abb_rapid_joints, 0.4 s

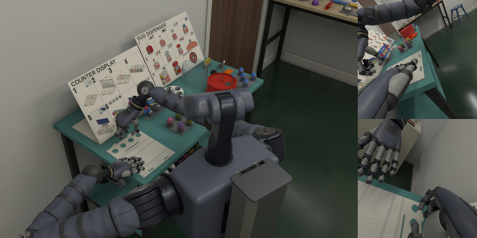R joints 65 8 -50 67 79 -84 -44, 579 45 869, -2 2 -100, -2 100 2, 15, tips 17 26 107, 17 68 107, 6 44 74, -10 40 66, -22 39 60. L joints 47 71 -64 130 83 -39 -9, 388 141 822, 0 -23 -97, -47 86 -20, 28, tips 55 -104 74, 26 -141 101, 5 -153 102, -18 -145 97, -40 -123 85. Torso joints 593. Base. Camera -496 493 1914, 65 -42 -64, -54 -84 1
T_ROB_R: MoveAbsJ [65.4,7.7,-49.8,67.0,79.1,-83.8,-43.8], vmax, fine, tool0;
T_ROB_R: g_MoveTo 15.3;
T_ROB_R: Set_thumb [17.5,25.7,106.7];
T_ROB_R: Set_index [17.2,68.3,107.4];
T_ROB_R: Set_middle [6.0,43.6,74.2];
T_ROB_R: Set_ring [-10.0,40.2,66.2];
T_ROB_R: Set_little [-21.7,38.7,59.7];
T_ROB_L: MoveAbsJ [46.9,70.7,-64.3,130.3,82.9,-39.2,-9.4], vmax, fine, tool0;
T_ROB_L: g_MoveTo 28.2;
T_ROB_L: Set_thumb [55.5,-103.7,74.0];
T_ROB_L: Set_index [26.3,-140.6,100.7];
T_ROB_L: Set_middle [4.8,-153.2,102.1];
T_ROB_L: Set_ring [-17.8,-145.2,97.3];
T_ROB_L: Set_little [-39.7,-123.1,85.1];
Set_torso [592.8];
Set_base [0.0,0.0,0.0];

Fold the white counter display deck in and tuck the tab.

T_ROB_R: MoveAbsJ [70.5,-3.8,-55.6,39.2,85.9,-81.9,-70.1], vmax, fine, tool0;
T_ROB_R: Set_index [17.2,68.4,107.5];
T_ROB_R: Set_ring [-10.0,40.3,66.4];
T_ROB_R: Set_little [-21.4,38.6,59.6];
T_ROB_L: MoveAbsJ [42.8,69.9,-65.9,125.2,96.2,-37.4,-33.2], vmax, fine, tool0;
T_ROB_L: g_MoveTo 27.8;
T_ROB_L: Set_thumb [55.5,-103.7,73.9];
T_ROB_L: Set_index [27.1,-143.4,96.9];
T_ROB_L: Set_middle [4.9,-152.5,102.5];
T_ROB_L: Set_ring [-17.8,-144.4,97.1];
T_ROB_L: Set_little [-40.1,-123.9,84.3];
